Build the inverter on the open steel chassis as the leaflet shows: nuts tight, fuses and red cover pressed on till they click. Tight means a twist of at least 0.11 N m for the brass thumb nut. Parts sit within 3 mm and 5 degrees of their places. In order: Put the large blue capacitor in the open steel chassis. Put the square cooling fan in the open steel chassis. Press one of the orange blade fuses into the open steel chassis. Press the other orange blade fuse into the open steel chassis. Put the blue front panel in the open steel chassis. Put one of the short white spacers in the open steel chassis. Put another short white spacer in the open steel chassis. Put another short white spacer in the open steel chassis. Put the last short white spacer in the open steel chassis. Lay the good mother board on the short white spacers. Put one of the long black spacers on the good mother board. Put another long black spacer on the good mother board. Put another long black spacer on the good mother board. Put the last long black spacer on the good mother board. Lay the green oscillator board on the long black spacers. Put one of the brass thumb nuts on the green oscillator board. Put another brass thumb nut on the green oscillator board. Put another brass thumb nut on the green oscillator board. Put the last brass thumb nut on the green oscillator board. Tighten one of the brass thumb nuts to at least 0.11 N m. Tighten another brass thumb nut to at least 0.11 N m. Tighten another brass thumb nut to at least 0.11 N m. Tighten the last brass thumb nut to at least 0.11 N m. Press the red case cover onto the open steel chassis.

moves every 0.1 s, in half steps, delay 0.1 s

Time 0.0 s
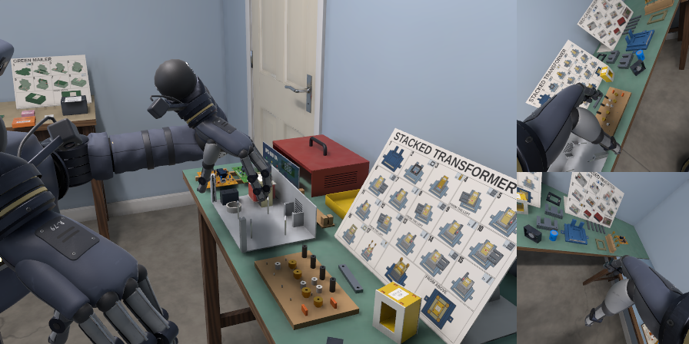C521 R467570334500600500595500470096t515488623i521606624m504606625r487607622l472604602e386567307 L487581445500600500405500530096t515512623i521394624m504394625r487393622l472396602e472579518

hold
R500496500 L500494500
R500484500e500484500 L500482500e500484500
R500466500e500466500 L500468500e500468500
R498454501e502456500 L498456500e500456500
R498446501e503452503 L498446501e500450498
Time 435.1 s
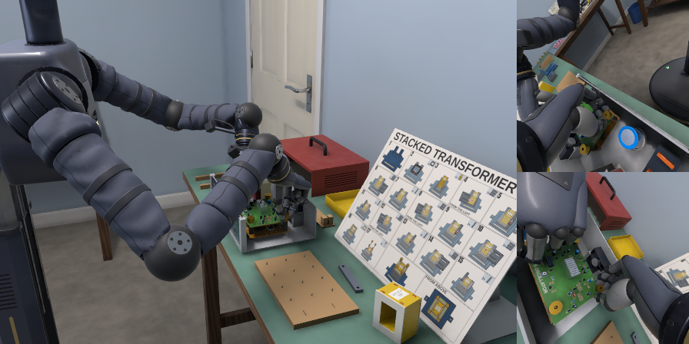C521 R515623504500600500560500580008t514531624i524555625m506554625r490543556l478542551e463596418 L485622526500600500511500599002t508461622i523441625m506447623r490457556l478458551e433586601

Rt503512496i498492497m500495497 Lt506490497i498510496
R496496501500504500500t501503499i500497499m500498499 L491498504502504500500t502497499i499503499m500500499
R496496501500506500500t500499500i500501500m500501500 L491498504502508500500t500501500i500499500m500499500
R496494501t500498500i500502500m500502500 L493498502t500502500i500498500m500497500
Rt500497500i500503500m500503500 L493496502t500503500i500497500m500496500
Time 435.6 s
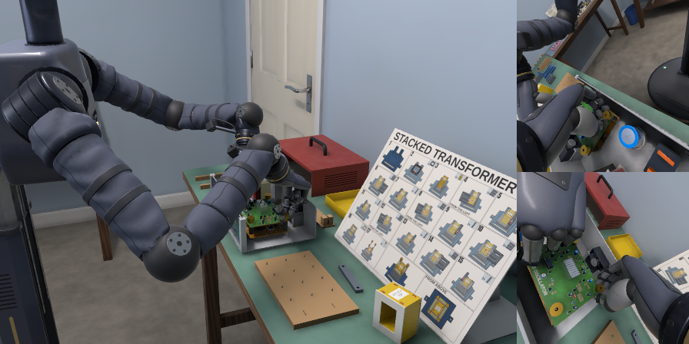C521 R515622504500600500562500578011t514530624i525557626m506555625r490543556l478542551e462597418 L485622526500600500515500599006t507463622i523439625m506446623r490457556l478458551e434585601

R498494501500498500500t500496500i500504500m500503500 L493496502500498500500
R498496501500488500500t500498500m500503499 L498496501500490500500t501501500i500499500
R500496500498452501500t500501500 L500496500500472500500i500501500
R500496498498420501500m499501499 L500496500500456500500
R502494499500406500500i500502500m499502500r500499501l500500501 L500498502500450500500
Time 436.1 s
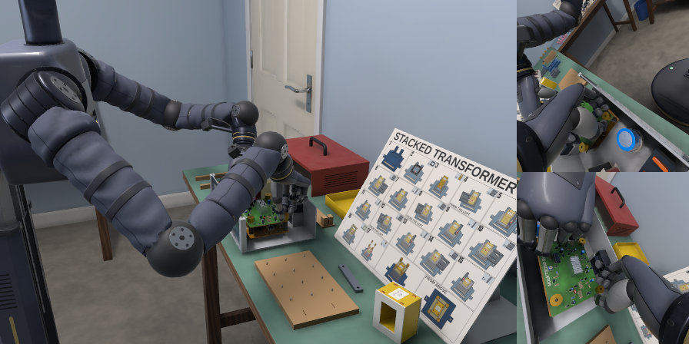C521 R515621504500600499541501591018t514528624i524561626m506560624r490543556l478542551e464594418 L484621526500600500501500600012t507466622i523437625m506441624r490457556l478458551e432586602

R500498498502402500500t501501501i500503500m500504501r500500503l501498503 L500500502500448500500t501500499
R500498500502402500500r500499504l501497504 L500500502500448500500
R498500501502402500500t501501500l501498505 L500500500500450498500m500502500
R494500501500402502500i501500499r500500502 L500500500500450498500m500502499
R498498501500412500500i500502500r500500502 L498498500500454500500t502501502m500497501r500501502l500501501
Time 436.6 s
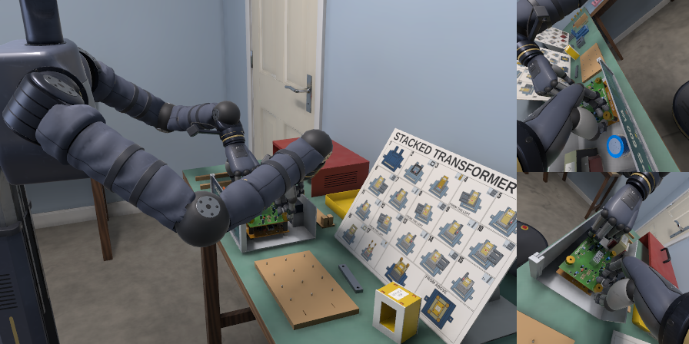C521 R515621504500600500452500588019t515529624i524563625m506564625r490542560l479539556e475586427 L485621526500600500454500589011t508466621i523438625m506442623r490457556l478458551e425589607

R500504500500448500500l500500502 L500502500500472500500t503502502i500499500m500496501
R500510500r500500502 L500508500m500496501l500501501
R500508498498498500500r500500502 Lt502501501r500500502l500500501
Rr500500502l501500501 Lt502501500m500498500l500500502
Lt502501500r500500502
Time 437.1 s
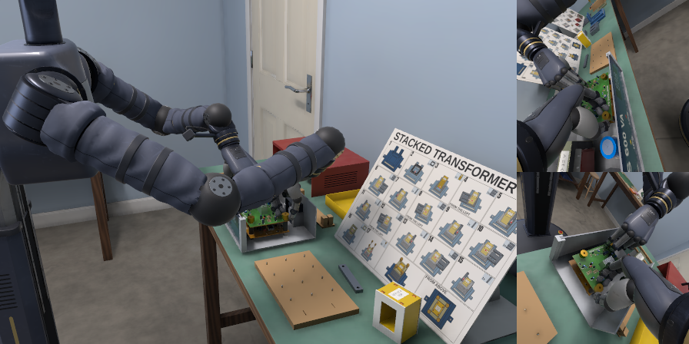C521 R515622504500600500426500568019t515530624i524565625m506563625r490542563l478539558e479581437 L485622526500600500439500579016t511468623i523437625m506438624r490458558l478459552e423591607

Rm501502500r500499501 Lr500500502
Ll501500502
Rm501502501r500499501 Lt502501501m500499501r500500502
L500498498t502502501r500500502l501502503
Rm501502501 Li501499500r500500502l501502503
L500498498r500500502l501501503
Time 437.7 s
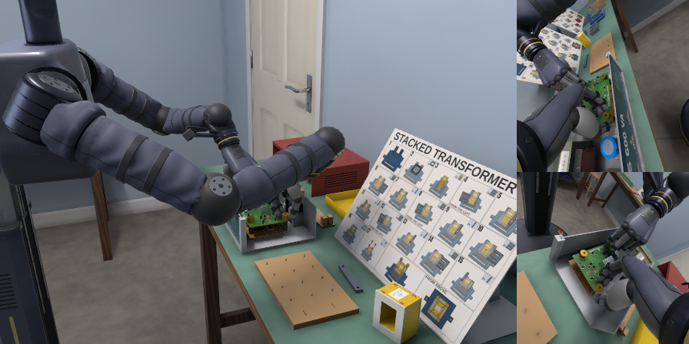C521 R515622504500600500427500568019t515530624i524565625m506563625r490541565l479539559e479581437 L485622526500600500439500579019t514470624i523436625m506436625r490458562l479461557e423591607

Rm501503501 Lr500500502l500500502
hold
Ri500499500m500502501r500500501l500500501 Lt501499500i500501500m501501500r500502502l500500501
R498502500500498500500t500504500i500495500m500496501 L498500500500498500500t501495500i500505500m501505500
R498504500500496500500 L498502500500496500500
R499504498500496500500t500504500i500495500m500495500 L500502500500496500500t500498500i500505500m500505500
R499502498500496500500t500499500i500494500m500495500 L500500498500496500500t500501500i500505500m500505500
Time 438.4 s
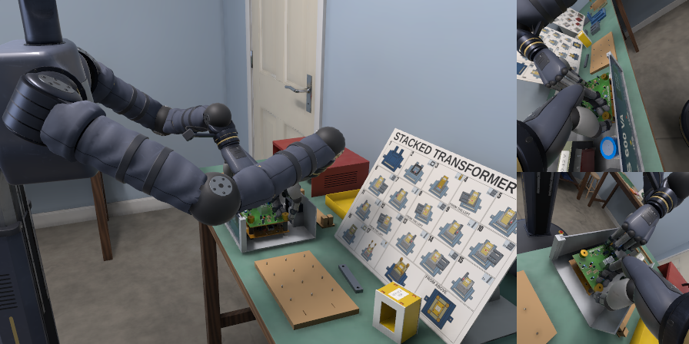C521 R515622504500600500426500567014t515531624i524561626m506560625r490541566l479539560e479581437 L485622526500600500438500579014t515468625i524439625m507440625r490460566l479461559e423591607

Ri500499500m500495500 Li499500500m500505500
R500500500500500500500m500498500 L500500500500502500500m500503500
R500500500500530500500t501509498i499495498m500498498r500500499l500500499 L500500502500522500500t501490497i499504498m499503498r500500499
R500502500500574500500t502517495i498490497m500494496r500500497l501500497 L500500502500548500500t502483495i499509497m499506496r500500497l501500497
R500500498500600500500t502521493i498489496m500493496 L498500500500562500500t501486496
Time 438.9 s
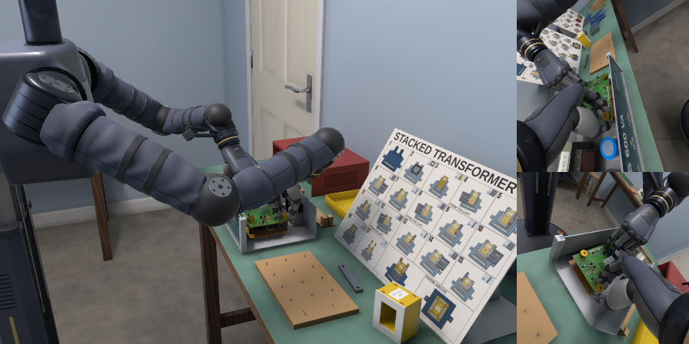C521 R515622504500600500431500572011t515531624i524559626m506556625r490541566l478539560e479582436 L485622526500600500442500582011t515468624i524441625m507444626r490460566l479461559e423590607

R500500498500606500500t504521493i497489496m499492496r500500497l501501497 L499500498500568500500t500486496m500506497r500500497
R500500498500606500500r500500497l501500497 L498500500500570500500t499485495i498509497r500500497l501500497
R498500500500606498500l501500498 L498500500500570500500t498484495
R498498500502578499500r500500497l500500498 L498498500500550500500t497483494i498511496r500500497l500500498
R498498500502536499500 L496498499500522502500t499482493i497513495m500505497r500500497l500500498
